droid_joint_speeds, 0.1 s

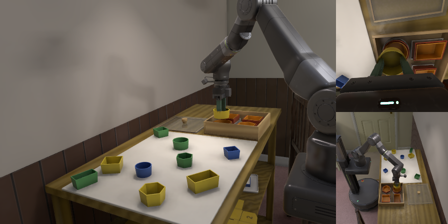R joints 32 53 65 0 62 -34, 539 -379 928, 0 1 -100, 3 -100 -1, 46. Torso joints 481. Base. Camera 70 786 1243, 54 -81 -24, -84 -54 -6

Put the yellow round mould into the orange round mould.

[0.06, 0.11, -0.10, 0.00, 0.00, -0.06, 0.57, 0.000, 0.000, 0.000, 0.00]
